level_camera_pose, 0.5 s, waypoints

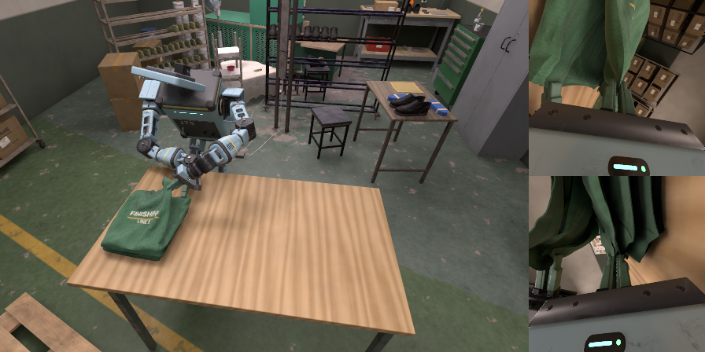R -388 976 985, -5 26 -96, 2 96 26, 3. L -414 864 923, -82 55 -17, -51 -83 -21, 6. Base. Camera 1045, 1 65 76, 100 -1 0
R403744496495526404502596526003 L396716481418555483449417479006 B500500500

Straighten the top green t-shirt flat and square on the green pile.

R403743496495526404502597526004 L396716481418554483449417478005
